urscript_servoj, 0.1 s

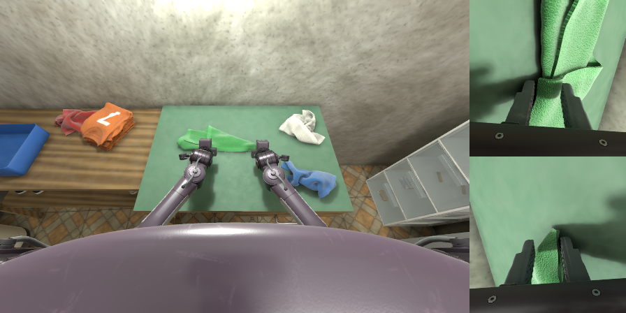R joints 2 10 -30 85 18 -42 -73, 564 -115 26, 70 1 -71, -71 0 -70, 30. L joints 4 10 -31 83 18 -42 -71, 574 122 27, 71 1 -71, 71 0 71, 30. Torso joints 796. Base. Head 0 60. Camera 116 0 730, 50 0 -87, 0 -100 0
servoj([0.0393, 0.1671, -0.5287, 1.4810, 0.3069, -0.7287, -1.2808]) # right
rq_move(186) # right
servoj([0.0712, 0.1825, -0.5432, 1.4534, 0.3076, -0.7267, -1.2445]) # left
rq_move(185) # left
set_torso([0.796])
set_base([0.000, 0.000, 0.0000])
set_head([-0.0016, 1.0480])

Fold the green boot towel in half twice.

servoj([0.0612, 0.1591, -0.5219, 1.4466, 0.2923, -0.7121, -1.2742]) # right
servoj([0.0924, 0.1726, -0.5373, 1.4226, 0.2945, -0.7192, -1.2398]) # left
set_base([0.000, 0.000, 0.0001])
set_head([-0.0026, 1.0482])
